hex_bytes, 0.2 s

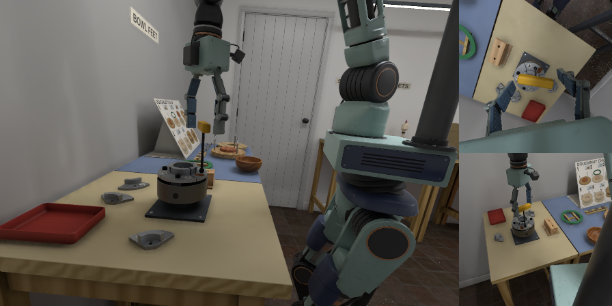R -58 51 499, 1 100 0, 66 -1 -75, 104. Base. Camera 268, 2 22 97, 100 -8 0

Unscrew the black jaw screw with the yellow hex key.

8028037FC805807DAC3F4800800800
